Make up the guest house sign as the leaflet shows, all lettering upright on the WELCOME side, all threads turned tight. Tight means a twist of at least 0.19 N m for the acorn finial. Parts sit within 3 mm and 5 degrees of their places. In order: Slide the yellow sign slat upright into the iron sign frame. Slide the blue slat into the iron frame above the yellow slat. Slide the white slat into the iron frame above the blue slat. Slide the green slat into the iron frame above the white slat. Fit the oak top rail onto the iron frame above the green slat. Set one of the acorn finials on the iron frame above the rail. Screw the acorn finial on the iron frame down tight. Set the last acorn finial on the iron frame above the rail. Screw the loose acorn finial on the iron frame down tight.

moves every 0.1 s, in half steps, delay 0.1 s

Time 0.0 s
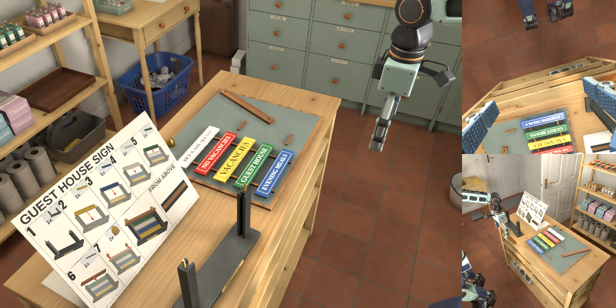C541 R583635424500600500453501412138e637548357

hold
B500499500
B502497500
B504493500
B505489501
B506486501
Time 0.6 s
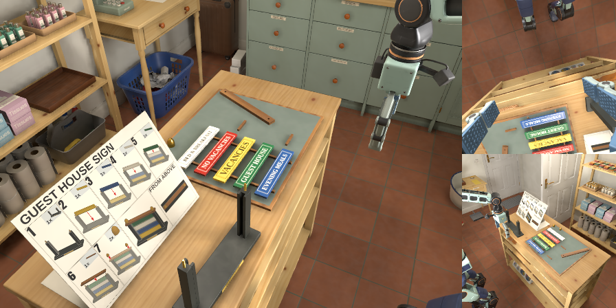C541 R583635427500600501453501412138e637548360

B508483501
B510480501
B512477501
B513474501
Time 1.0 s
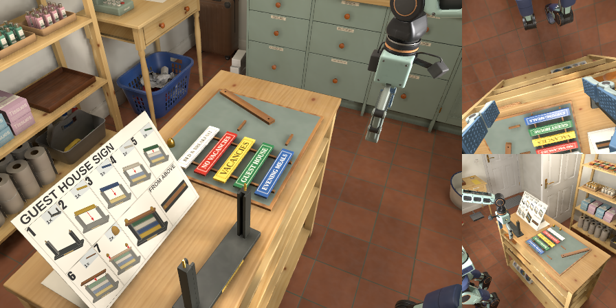C541 R583635435500600501453501412138e638548370

B514472501
B515469502
B516467502
B517465502
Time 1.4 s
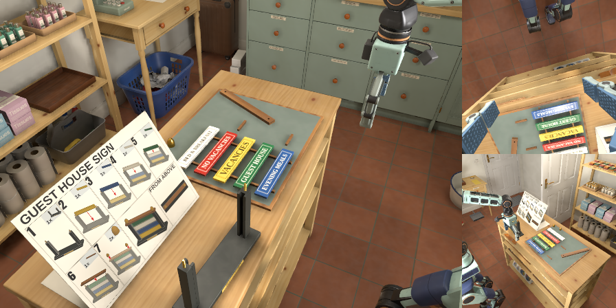C541 R583635449500600501454501411138e638548384

B518464502
B519463502
B519462502
B519461502
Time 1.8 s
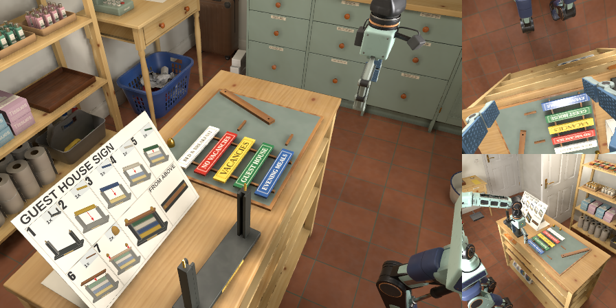C541 R583635466500600501454501411138e638548402

B519461502
B520461502
B520461502
B519461502
